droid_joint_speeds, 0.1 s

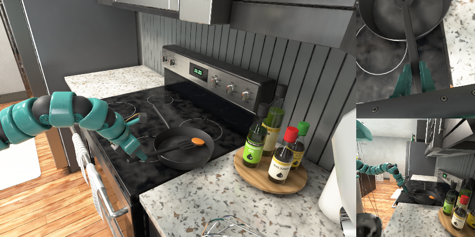R joints 19 6 -25 25 -36 -29 -29, 706 -166 77, 50 5 -86, 9 -100 0, 17. Torso joints 881. Camera 473 -711 561, 49 71 -50, 83 -56 3

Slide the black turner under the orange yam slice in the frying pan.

[0.03, -0.02, 0.01, 0.01, 0.08, 0.03, -0.10, 1.00, 0.000]
